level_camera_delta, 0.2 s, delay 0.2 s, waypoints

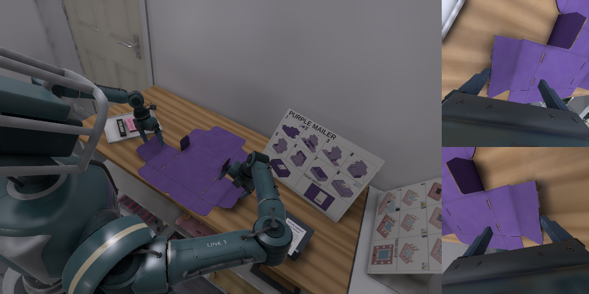R 124 750 580, -29 94 19, 78 35 -52, 102. L -235 753 814, 29 94 -18, 79 -35 -50, 102. Base. Camera 821, 7 68 73, 99 -10 0

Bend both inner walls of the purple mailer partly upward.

R450480530516499524498 L550480465484501476498 B500501500
